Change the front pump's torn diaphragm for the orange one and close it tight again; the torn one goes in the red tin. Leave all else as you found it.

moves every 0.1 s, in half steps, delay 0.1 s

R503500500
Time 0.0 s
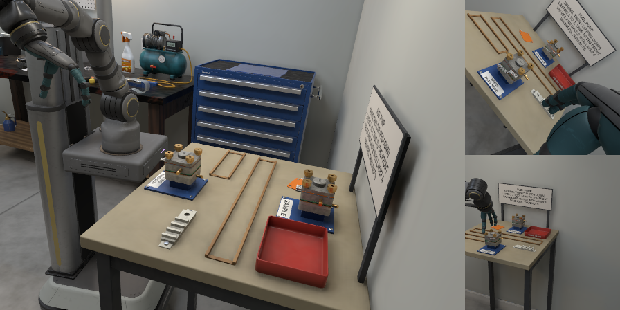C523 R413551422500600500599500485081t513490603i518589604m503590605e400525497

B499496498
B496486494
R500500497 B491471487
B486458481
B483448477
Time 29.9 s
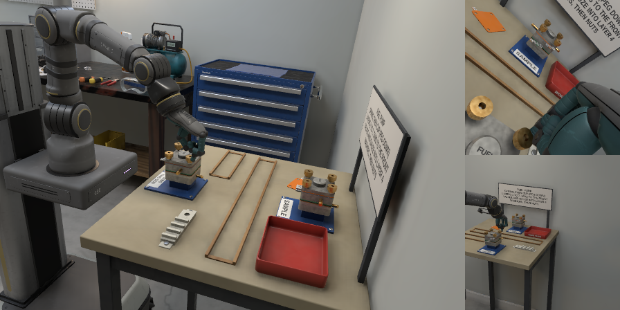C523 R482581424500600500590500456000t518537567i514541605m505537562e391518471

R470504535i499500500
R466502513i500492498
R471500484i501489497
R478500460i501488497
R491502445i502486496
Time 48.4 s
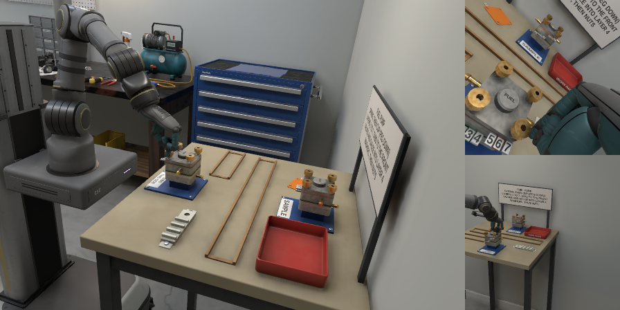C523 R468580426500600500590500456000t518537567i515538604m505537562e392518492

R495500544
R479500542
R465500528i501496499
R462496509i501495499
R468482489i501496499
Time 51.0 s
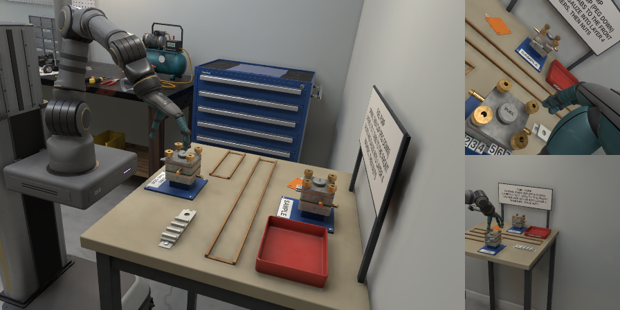C523 R468573430500600500590500456081t512490603i517589604m504589605e391519497

R501502499500516500500i500486500m500487500
R501502499500520500500t500511500i500488500m500487500
R500502500500520500500t500512500i500489500m500488500
R500502500500520500500t500513500i500488500m500488500
R500502500500520500500t500506500i500489500m500489500
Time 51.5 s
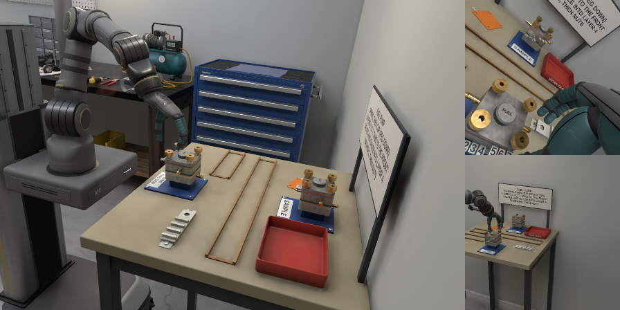C523 R468574430500600500584500446046t512511605i517570605m504569605e393520501

R501502499500522500500t500504500i500495500m500495500
R501502499500522500500t500503500i500496500m500496500
R501502499500520500500
R501502499500520500500i500497500
R501502499500520500500t501500500i500499500
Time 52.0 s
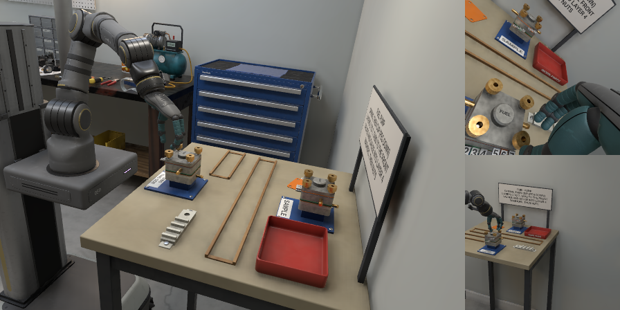C523 R468574430500600500577500436030t512518605i517561605m504561605e395522504

R501502499500520500500t500501500
R501502499500520500500
R501502499500520500500
R501502499500520500500
R501502499500520500500
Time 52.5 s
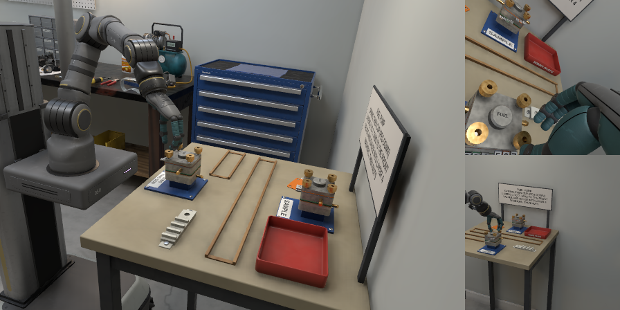C523 R468575430500600500566500425028t513519605i517560605m504560605e398524508

R501504501500520500500
R500502500500522500500
R500504500500520500500
R501514499500516500500
R501530499
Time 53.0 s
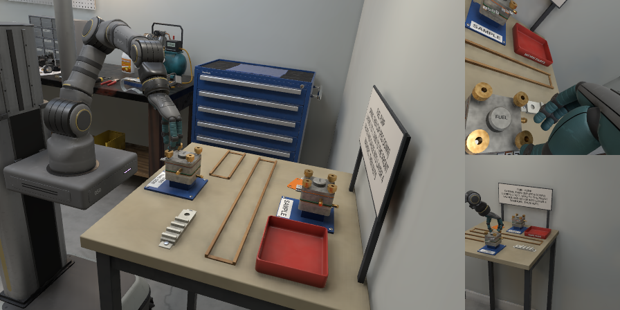C523 R468575431500600500555500417028t513519605i517560605m504560605e402526512

R501532499e511506506
hold
hold
hold
hold
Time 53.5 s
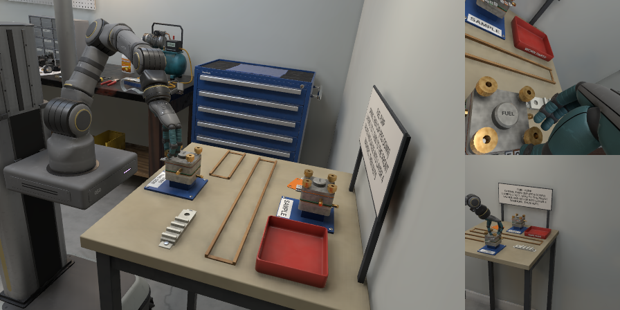C523 R468580431500600500553500415028t513519605i517560605m504560605e404528513

R499502499t500501500i500499500m500499500
R499504499t500505500i500495500m500495500
hold
R501504499t500505500i501495500m500495500
R501504499501490501500t500505500i501495500m500495500
R501502499501472501500t500504500i500495500m500495500
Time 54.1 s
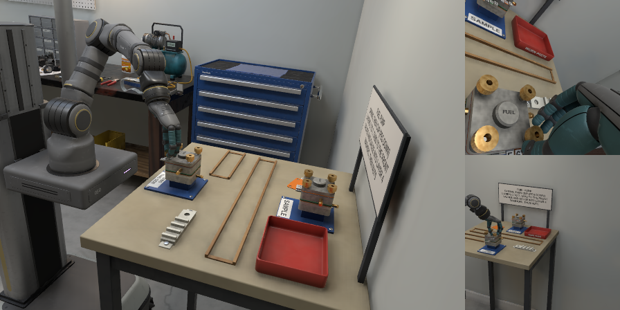C523 R468580431500600500553500415018t513524605i518555605m504555605e403528513

R500498500501432501500t500501500i500495500m500495500
R499498499500394500500t500499500i500494500m500499500e419442392
R497502497500366500500t500505499i500498499
R497506497500352500500t501510497i500496498m500498498
R497506497500348500500t501514496i499495497m500496498
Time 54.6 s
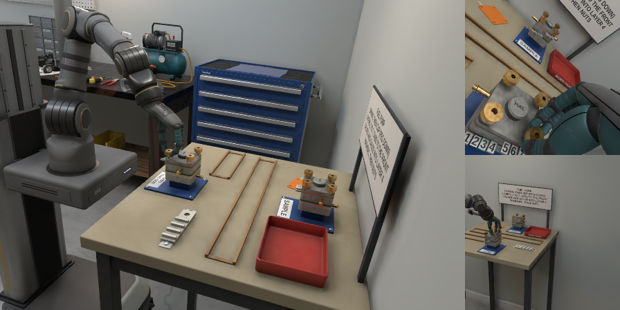C523 R468580431499600500590501457014t513525605i518550606m504552606e393520499

R499502496501354499500t501512496i499494497
R499492496501392499500t500510497i499493498
R499480493
R496466479501480499500
R491458456500508500500
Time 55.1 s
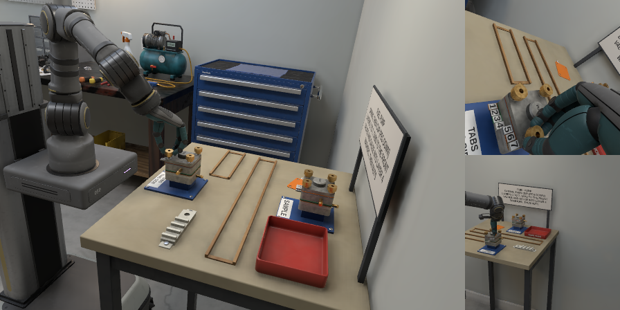C523 R467579431499600500595501532012t513527604i518551605m503552605e391517476

R481466419500526500500
R471480386500538500500
R466492361500544500500
R462502348500548500500
R464526352500550500500e494520428
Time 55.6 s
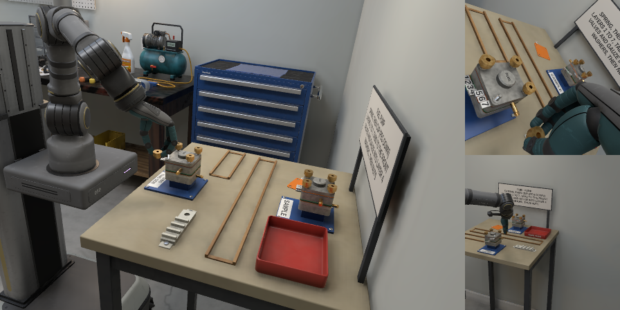C523 R463574412500600501599500513012t513527604i518550605m503552605e391518469

R466554366499550499500e493522432
R474592400499550499500
R483618436497548500500
R494624470499538501500
R497612489499526501500
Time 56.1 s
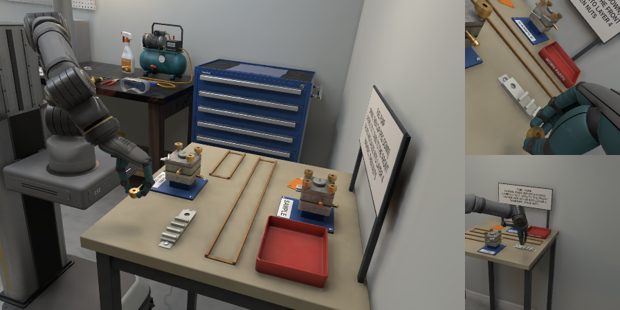C523 R457588391500600501598500480012t513527604i518550605m503552605e390522457

R500586497
R500558500
R501532501
hold
R501504501
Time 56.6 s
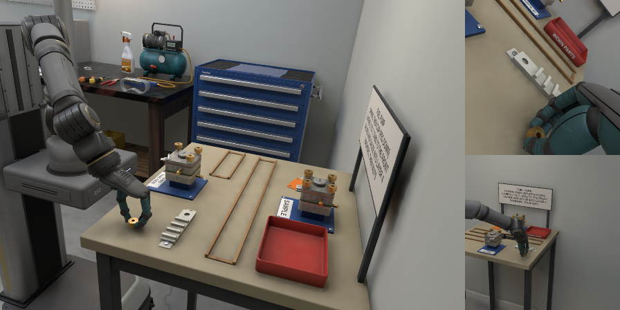C523 R457603390500600500596500472012t513527604i518550605m503552605e391524453

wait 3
R500502500t500505499i500497499m500498499
Rt500501500i500499500m500499500
Rt500499500i500501500m500501500
Rt500498500i500502500m500502500
Rt500498500i500503500m500503500
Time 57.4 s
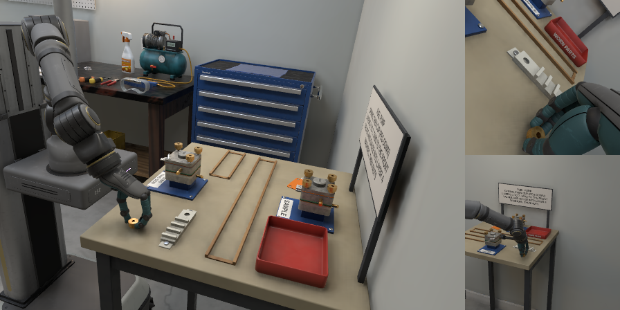C523 R457603390500600500596500472014t512526605i518551606m503553605e391524453

R501498499t500497500i500503500m500503500
R501478499500504500500t500494500i500507500m500506500
R501452499500508500500t500495500
R501414501500520500500i500505500
R506384506500534500500m500501500
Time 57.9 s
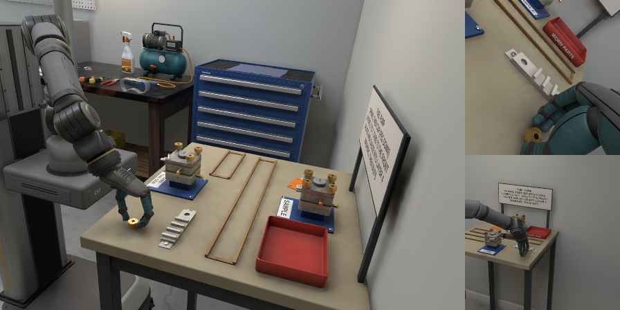C523 R457601390500600500596500470025t512520605i518557605m503559605e391524454

R518368527500544500500
R534372553500550500500
R556404585500554500500
R573440610500554500500
R584472628500556500500
